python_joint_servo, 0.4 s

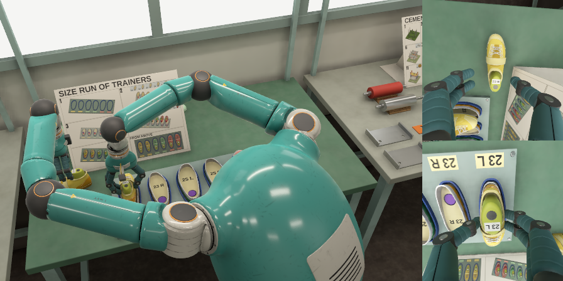R joints 136 15 -82 75 106 -86 28, 428 175 88, 1 1 -100, 50 87 1, 34, tips 0 -26 145, 12 25 146, -12 26 146. L joints 116 66 -71 74 -84 97 5, 621 269 104, 1 -1 -100, 87 -49 1, 63, tips 0 40 145, 12 -40 146, -12 -39 146. Torso joints 349. Base. Camera -340 557 1015, 53 -52 -67, -72 -70 -2
right.servo_j([2.382, 0.263, -1.435, 1.307, 1.850, -1.493, 0.491])
right.gripper.move(0.034)
right.move_thumb(0.000, -0.026, 0.145)
right.move_index(0.012, 0.025, 0.146)
right.move_middle(-0.012, 0.026, 0.146)
left.servo_j([2.026, 1.148, -1.245, 1.285, -1.462, 1.687, 0.091])
left.gripper.move(0.063)
left.move_thumb(0.000, 0.040, 0.145)
left.move_index(0.012, -0.040, 0.146)
left.move_middle(-0.012, -0.039, 0.146)
torso.move(0.349)
base.move(0.000, 0.000, 0.000)

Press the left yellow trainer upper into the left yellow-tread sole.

right.servo_j([2.364, 0.259, -1.443, 1.321, 1.833, -1.477, 0.503])
right.gripper.move(0.019)
right.move_thumb(0.000, 0.005, 0.131)
right.move_index(0.012, -0.002, 0.136)
right.move_middle(-0.012, -0.002, 0.136)
left.gripper.move(0.064)
left.move_thumb(0.000, 0.041, 0.145)
left.move_middle(-0.012, -0.040, 0.147)
